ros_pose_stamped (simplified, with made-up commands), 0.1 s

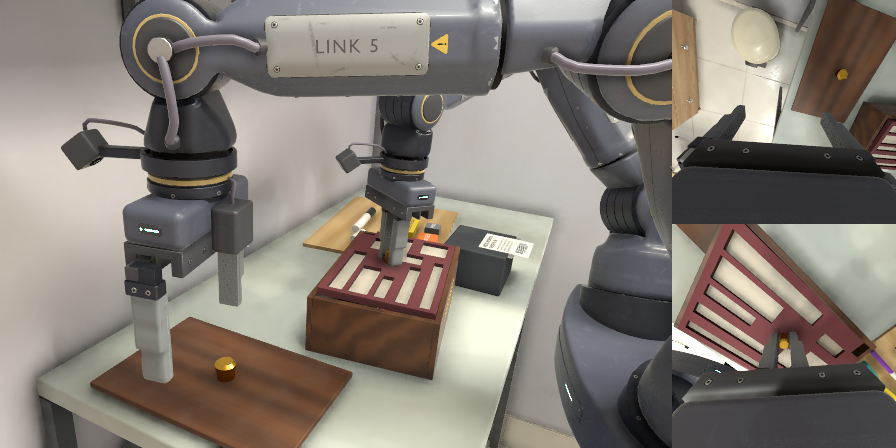R 451 10 108, 3 2 -100, 67 -74 1, 15. L 562 379 177, 0 0 -100, 0 -100 0, 110. Base. Camera 361 716 416, 23 -91 -35, -96 -26 5
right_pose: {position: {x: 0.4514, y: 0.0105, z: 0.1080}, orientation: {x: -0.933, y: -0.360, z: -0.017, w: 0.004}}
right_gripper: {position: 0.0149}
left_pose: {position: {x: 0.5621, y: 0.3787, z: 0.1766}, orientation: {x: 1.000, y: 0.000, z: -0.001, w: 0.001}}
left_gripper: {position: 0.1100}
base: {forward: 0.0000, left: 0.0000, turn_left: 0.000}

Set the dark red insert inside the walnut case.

right_pose: {position: {x: 0.4523, y: 0.0104, z: 0.1017}, orientation: {x: -0.933, y: -0.360, z: -0.008, w: 0.002}}
right_gripper: {position: 0.0081}
left_pose: {position: {x: 0.5622, y: 0.3788, z: 0.1765}, orientation: {x: 1.000, y: 0.000, z: 0.000, w: 0.000}}
base: {forward: -0.0002, left: 0.0001, turn_left: 0.000}
